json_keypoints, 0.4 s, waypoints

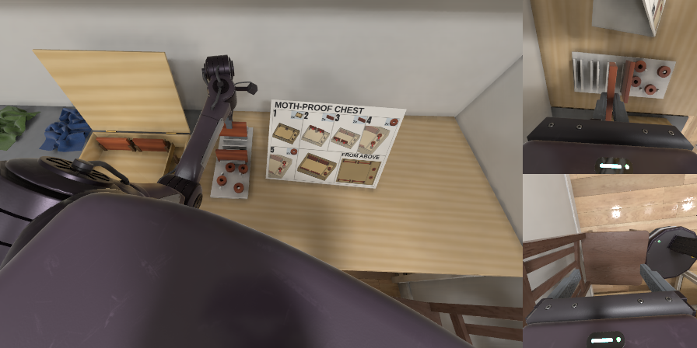R 30 -610 908, 0 0 -100, -42 91 0, 110. L 528 373 975, 0 0 -100, -91 -43 0, 11. Base. Head 27 61. Camera 112 29 1558, 43 22 -87, 46 -89 0
{"right": {"points": [29.6, -609.8, 1028.0, 57.2, -668.7, 908.0, 2.3, -550.8, 908.0]}, "left": {"points": [528.0, 372.8, 1094.9, 513.9, 366.4, 974.9, 541.8, 379.5, 974.9]}, "base": [0.0, 0.0, 0.000], "head": [0.479, 1.063]}

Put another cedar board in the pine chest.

{"right": {"points": [29.3, -609.4, 1032.3, 56.8, -668.2, 912.3, 1.9, -550.3, 912.4]}, "left": {"points": [387.6, 449.8, 1096.5, 378.5, 445.4, 976.4, 397.3, 454.3, 976.5]}}
